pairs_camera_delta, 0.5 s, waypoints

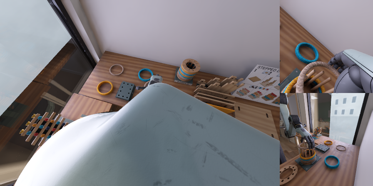R 105 -43 767, 8 41 91, 24 -89 39, 115, tips 20 -29 138, 27 134 144, 5 134 145, -16 132 142. Base. Head -57 64. Camera 1672, 0 -44 -90

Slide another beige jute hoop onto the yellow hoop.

position x=+1 y=+8 z=+14 rotation rx=+1.1 ry=-2.4 rz=+1.2 thumb thumb_x=-1 thumb_y=+2 thumb_z=+0 index index_x=+0 index_y=-1 index_z=+1 middle middle_x=+0 middle_y=-1 middle_z=+0 ring ring_x=+0 ring_y=+1 ring_z=+0 | base forward=+0 left=+0 turn_left=+0.0
